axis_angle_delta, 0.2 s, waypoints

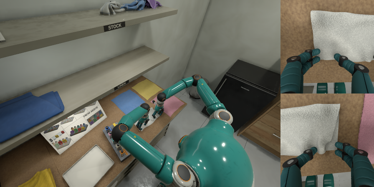R 475 -126 23, 0 0 -100, -4 -100 0, 46, tips 0 -35 145, 12 28 147, -12 28 147. L 481 48 24, 0 0 -100, -4 -100 0, 35, tips 0 26 144, 12 -26 146, -12 -26 146. Base. Camera 115 475 949, 50 -51 -70, -68 -73 5

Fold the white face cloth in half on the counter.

right position: 0.2 0.0 1.8; rotation: -0.44 -0.76 -0.48 0.1; gripper: 2.4; thumb: 0.0 1.5 -0.3; index: 0.0 -1.2 -0.3; middle: 0.0 -1.1 -0.3
left position: 0.1 0.0 1.8; rotation: -0.80 -0.49 -0.35 0.1; gripper: 2.9; thumb: 0.0 0.3 0.2; index: 0.0 -0.2 0.1; middle: 0.0 -0.2 0.1
base: 0.0 0.0 0.0
